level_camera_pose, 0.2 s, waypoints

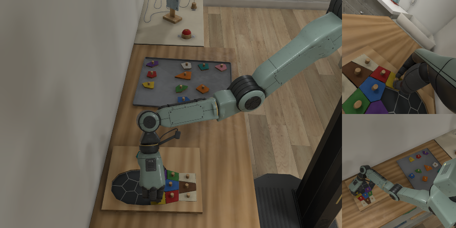R -38 1010 642, 0 100 -5, 8 -5 -100, 1, tips 19 41 149, 21 70 151, 8 52 85, -13 49 76. Base. Camera 1046, 1 70 72, 100 -1 0
R491752411500600495508495400001t500500500i500500500m500500500r500500500 B500500500

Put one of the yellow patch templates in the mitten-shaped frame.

R491753411500600495508495400003t500498500i500502500
